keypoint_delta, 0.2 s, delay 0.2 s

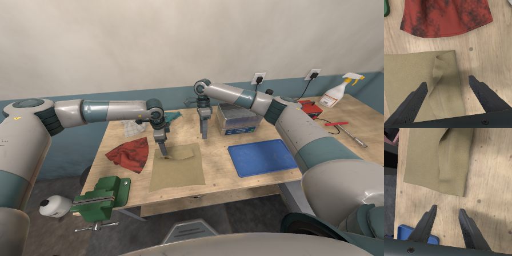R 65 567 459, 5 94 -33, -14 34 93, 50. L -152 601 403, 1 100 -1, -15 2 99, 95. Base. Head -8 48. Camera 1578, 0 75 66, 100 0 0

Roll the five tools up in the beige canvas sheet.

R500500500 L490519542501499502501500502 B500500500
